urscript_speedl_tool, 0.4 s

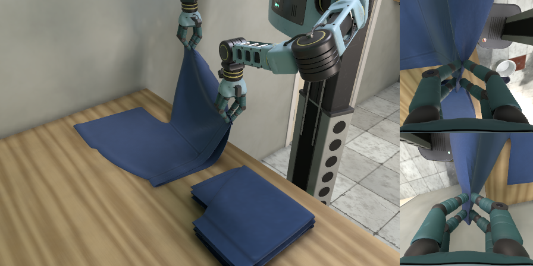R -43 532 1402, -1 100 3, -91 0 -42, 0, tips 18 -3 131, 19 12 132, -19 10 132, -19 -6 132. L 94 629 1031, 0 100 0, 93 0 37, 0, tips 19 1 131, 19 -15 132, -19 -22 129, -19 -6 127. Base. Camera 778, -1 56 83, 100 1 0

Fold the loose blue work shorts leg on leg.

speedl(in_tool([0.007, 0.137, -0.028, -0.01, -0.06, 0.00]), a=5) # right
rq_move(255) # right
set_thumb([0.000, 0.000, 0.000]) # right
set_index([0.000, 0.000, 0.000]) # right
set_middle([0.000, 0.000, 0.000]) # right
set_ring([0.000, 0.000, 0.000]) # right
speedl(in_tool([-0.006, -0.077, -0.013, 0.00, 0.00, 0.00]), a=5) # left
rq_move(254) # left
set_thumb([0.000, 0.000, 0.000]) # left
set_index([0.000, 0.000, 0.000]) # left
set_middle([0.000, 0.000, 0.000]) # left
set_ring([0.000, 0.000, 0.000]) # left
set_base([0.000, 0.000, 0.000])
